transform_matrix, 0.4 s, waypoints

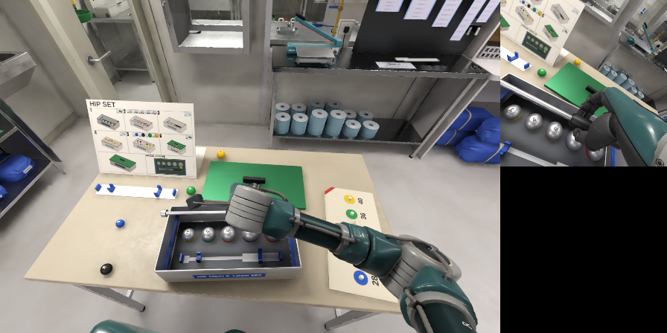R 394 176 168, -6 14 -99, 94 34 -1, 20, tips 16 29 124, 23 64 125, 6 64 125, -10 43 56, -22 42 51. Base. Camera 128 26 693, 62 24 -74, 36 -93 0
matrix: -0.331 0.942 -0.060 0.394 0.931 0.336 0.142 0.176 0.154 -0.009 -0.988 0.168; gripper: 0.020; thumb: 0.016 0.029 0.124; index: 0.023 0.064 0.125; middle: 0.006 0.064 0.125; ring: -0.010 0.043 0.056; little: -0.022 0.042 0.051
base: 0.000 0.000 0.000

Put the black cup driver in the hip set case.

matrix: -0.325 0.944 -0.054 0.394 0.933 0.329 0.144 0.176 0.154 -0.004 -0.988 0.169; gripper: 0.006; thumb: 0.018 0.048 0.118; index: 0.023 0.055 0.122; middle: 0.005 0.055 0.121
base: 0.019 -0.063 0.000
